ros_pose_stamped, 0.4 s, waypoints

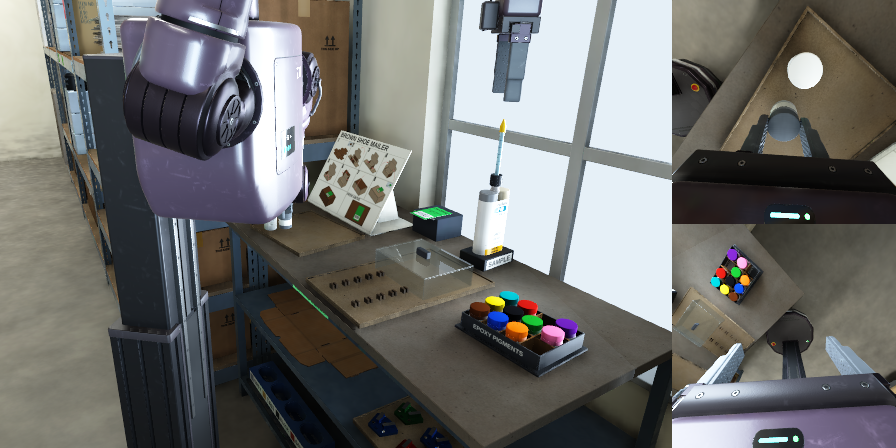R 442 29 541, 0 0 -100, 0 -100 0, 110. L -74 726 82, 0 0 -100, 23 97 0, 41. Base. Camera 325 -746 608, -15 93 -35, 99 16 1
right_pose: {position: {x: 0.4425, y: 0.0287, z: 0.5407}, orientation: {x: 1.000, y: 0.000, z: -0.001, w: 0.002}}
right_gripper: {position: 0.1100}
left_pose: {position: {x: -0.0744, y: 0.7258, z: 0.0820}, orientation: {x: 0.117, y: 0.993, z: 0.002, w: 0.001}}
left_gripper: {position: 0.0408}
base: {forward: 0.0000, left: 0.0000, turn_left: 0.000}

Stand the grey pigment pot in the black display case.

right_pose: {position: {x: 0.4431, y: 0.0276, z: 0.5406}, orientation: {x: 1.000, y: 0.000, z: 0.000, w: 0.001}}
left_pose: {position: {x: -0.0220, y: 0.6791, z: 0.1301}, orientation: {x: 0.186, y: 0.982, z: 0.001, w: 0.003}}
left_gripper: {position: 0.0309}
base: {forward: 0.0001, left: -0.0001, turn_left: 0.000}
